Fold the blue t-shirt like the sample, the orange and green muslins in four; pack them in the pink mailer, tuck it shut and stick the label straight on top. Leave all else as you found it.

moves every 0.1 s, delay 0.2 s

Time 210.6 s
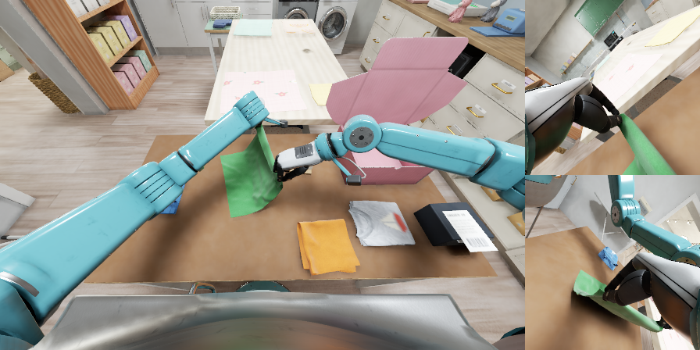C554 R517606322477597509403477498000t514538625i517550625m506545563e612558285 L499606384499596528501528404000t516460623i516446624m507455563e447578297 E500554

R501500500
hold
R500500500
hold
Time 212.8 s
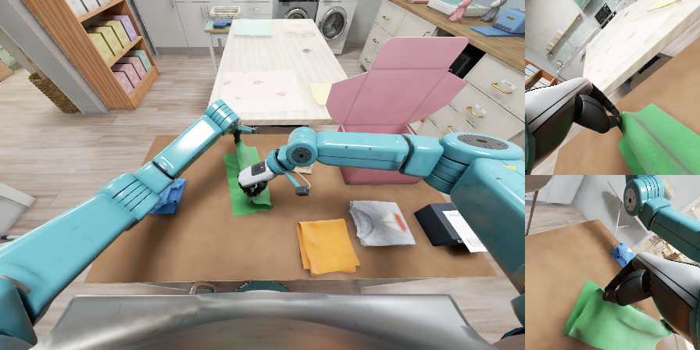C554 R490620316493600503400493496000t514538625i517550625m506545563e586562300 L475620377500600509507509401000t516460623i516446624m507455563e430584292 E500554

R484520496498500497500 L485519497496500500500
R487520497498500497500 L487520498496500500500
R490519498499500497500 L490520498496500500500
R493517499 L493518498497500500500
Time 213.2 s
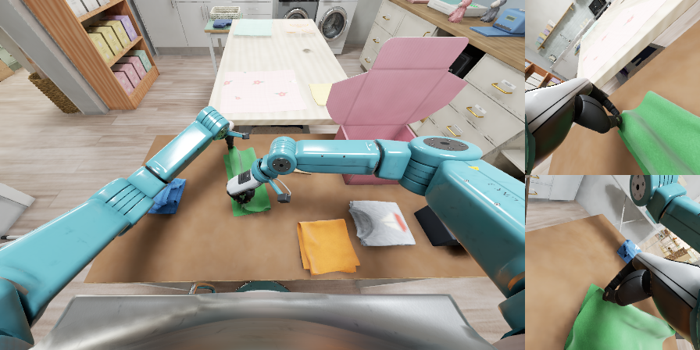C554 R484628314498600500400498496000t514538625i517550625m506545563e577566301 L468628376500600503507503400000t516460623i516446624m507455563e427586290 E500554

R496514500500500499500 L496514499
R498510499500500499500 L498510500499500500500
R499506499
hold
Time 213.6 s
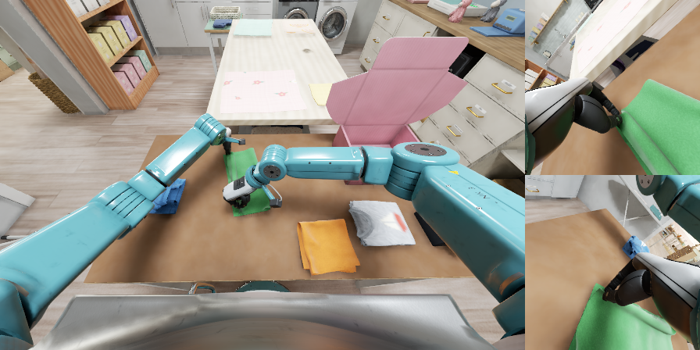C554 R482634314500600500400500496000t514538625i517550625m506545563e573569301 L466634375500600500506500400000t516460623i516446624m507455563e427587289 E500554

hold
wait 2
R502496501 L502498500501500500500
R504493501500500501500 L505494501
R508489502501500502500e511492501 L508490501502500500500
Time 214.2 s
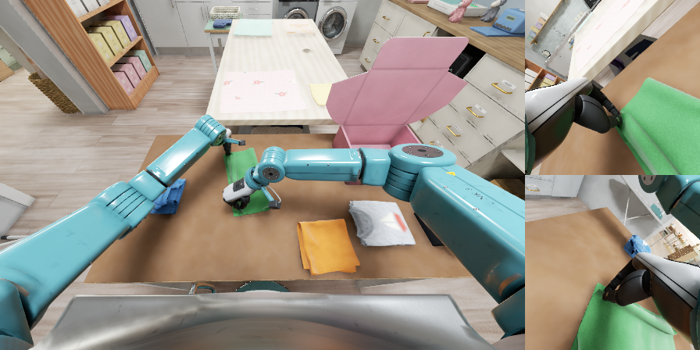C554 R482634314500600500400500496000t514538625i517550625m506545563e573569301 L466634375500600500506500400000t516460623i516446624m507455563e428587289 E500554

R511487503501500502500 L510486502503500500500
R514484503501499503500 L513484503503500500500
R515483504501499503500 L515483503504500500500
R517483504501500503500 L517483504504500500500
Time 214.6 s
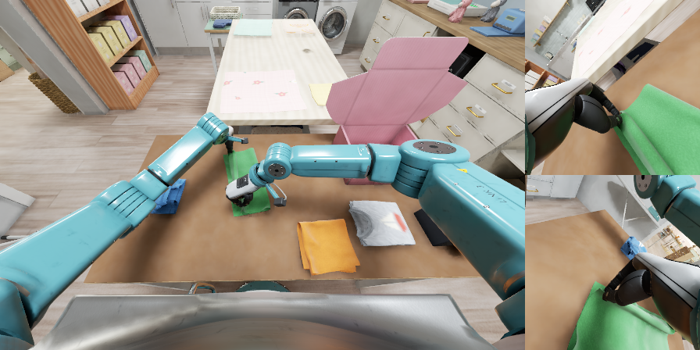C554 R486628315497600501400497496000t514538625i517550625m506545563e579566301 L470629376500600504506504400000t516460623i516446624m507455563e429586290 E500554

R518484504501500503500 L517484504504500500500
R520485505501500503500 L519485504504500500500
R522486505501500503500 L522486504505500500500e512494506
R525486506502500504500 L524486505505500500500e514493507
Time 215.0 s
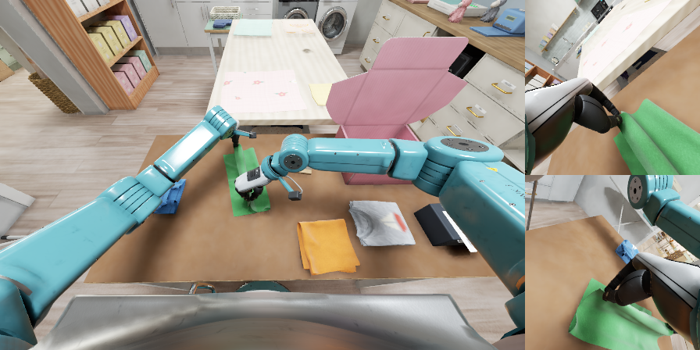C554 R492622316493600503400493496000t514538625i517550625m506545563e589563299 L477623378500600509506509401000t516460623i516446624m507455563e434585292 E500554

R527487506502499504500 L526487506505500500500
R528488506501499504500 L527487506505500500500
R526488506501500504500 L526488506505500500500
R522490506501500503500 L522491505504500500500
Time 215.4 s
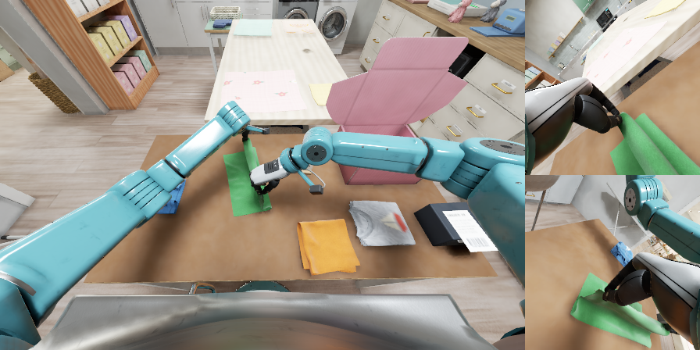C554 R504616319486599505401487495000t514538625i517550625m506545563e600561294 L489616381500599517507517402000t516460623i516446624m507455563e441582295 E500554

R517493505501500502500 L517493504503500500500
R509498502
R500502499e500498501 L499501500
R488508497499500499500e491500507 L489507498499500500500
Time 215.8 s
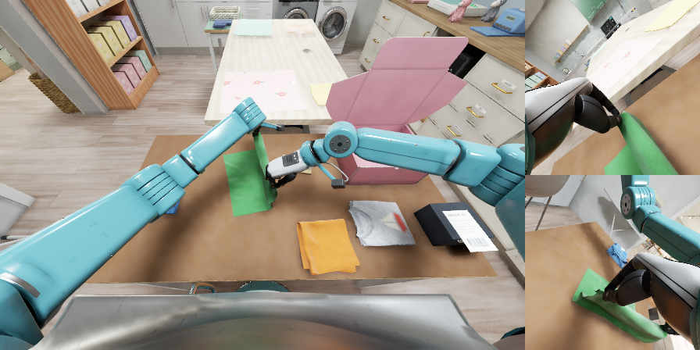C554 R511613321483598507402483495000t514538625i517550625m506545563e606560290 L496613382500598521507521402000t516460623i516446624m507455563e446580296 E500554

R479512496499500498500 L480513496498500500500
R476515495499500497500 L477516495497500500500
R477515494499500497500 L478515495496500500500
R480515494499500497500 L480515495495500500500
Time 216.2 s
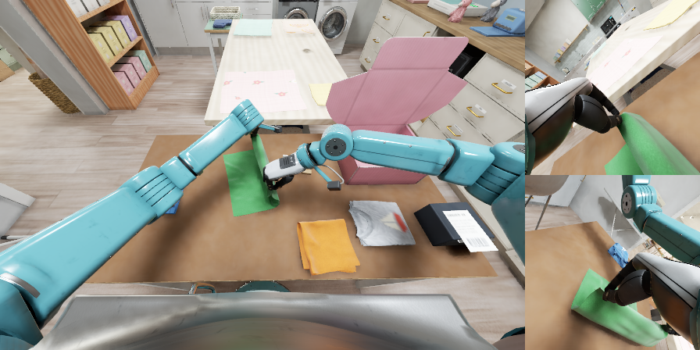C554 R504617320485599506401486495000t514538625i517550625m506545563e600561294 L489617381500598519507519402000t516460623i516446624m507455563e441583294 E500554

R481515496499500497500 L480515496495500500500
R481515496499500496500 L481516496495500500500
R481516496499501496500 L481516496496500500500
R481515495499501496500 L482515496496500500500
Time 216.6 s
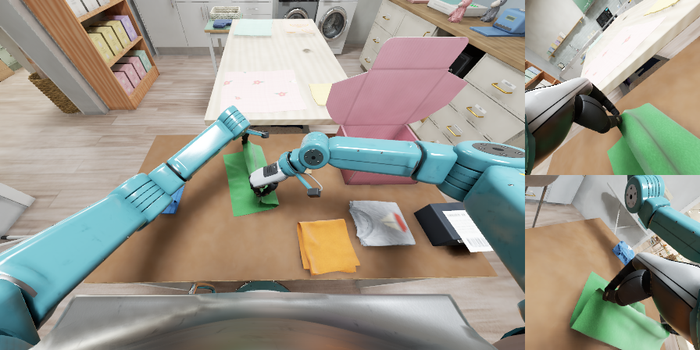C554 R497623318489599504401490495000t514538625i517550625m506545563e591564297 L481623379500599513507513401000t516460623i516446624m507455563e436585292 E500554

R481515495498500497500 L482515496496500500500
R481515496499500497500 L482516496495500500500e488500498
R482515496499500497500 L482515496495500500500
R483513496499500497500 L484513497496500500500
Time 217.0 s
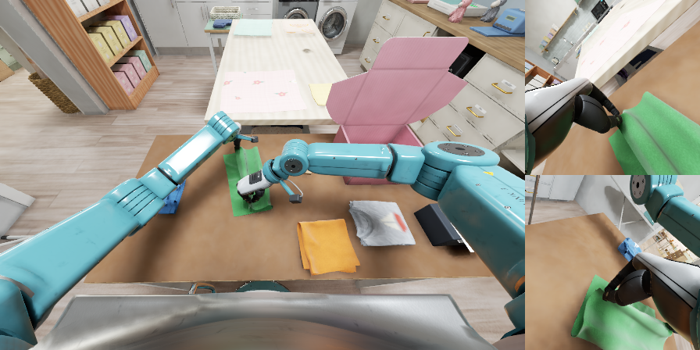C554 R489629316495600501400495496000t514538625i517550625m506545563e582568300 L474630377500600507506507400000t516460623i516446624m507455563e431587290 E500554

R486512496499500497500e481502503 L486512497497500500500
R489509497 L489509498498500500500
R492506499500500499500 L492506498
L496504499499500500500
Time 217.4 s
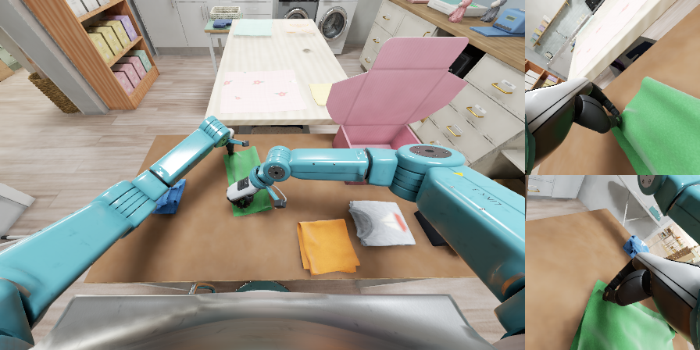C554 R483635314500600500400500496000t514538625i517550625m506545563e574569301 L467635375500600501506501400000t516460623i516446624m507455563e428587289 E500554

hold
hold
hold
hold
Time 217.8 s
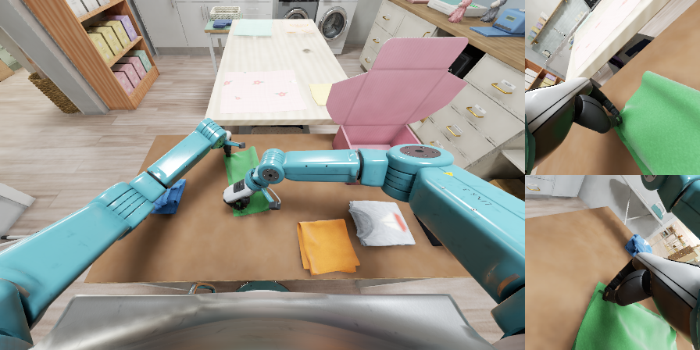C554 R481636314500600500400500496000t514538625i517550625m506545563e573570301 L466637375500600500507500400000t516460623i517446624m507455563e427587289 E500554

R499501499 L500501500
R499502499
R500503499 L499502499
R500503500 L499502500
R500503500 L499503500
